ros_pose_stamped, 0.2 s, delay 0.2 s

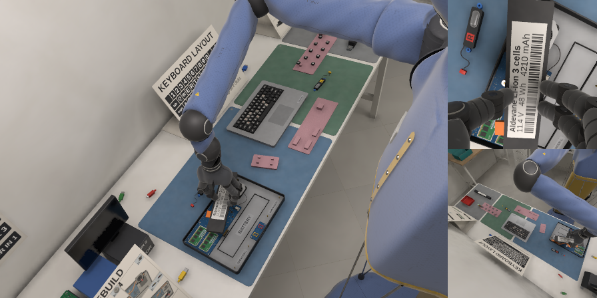R 635 -44 102, 1 -1 -100, -99 -15 -1, 32, tips 0 -22 177, 15 32 178, -15 32 178. Base. Camera 207 581 1239, 33 -55 -77, -92 -35 -14
pose: {position: {x: 0.6347, y: -0.0438, z: 0.1016}, orientation: {x: 0.757, y: -0.653, z: 0.006, w: 0.001}}
gripper: {position: 0.0318}
thumb: {thumb_x: 0.0000, thumb_y: -0.0224, thumb_z: 0.1765}
index: {index_x: 0.0152, index_y: 0.0320, index_z: 0.1781}
middle: {middle_x: -0.0152, middle_y: 0.0320, middle_z: 0.1780}
base: {forward: 0.0000, left: 0.0000, turn_left: 0.000}

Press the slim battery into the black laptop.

pose: {position: {x: 0.5547, y: -0.0134, z: 0.0769}, orientation: {x: 0.634, y: -0.773, z: 0.001, w: 0.009}}
gripper: {position: 0.0170}
thumb: {thumb_x: 0.0000, thumb_y: 0.0027, thumb_z: 0.1652}
index: {index_x: 0.0152, index_y: 0.0130, index_z: 0.1719}
middle: {middle_x: -0.0152, middle_y: 0.0128, middle_z: 0.1722}
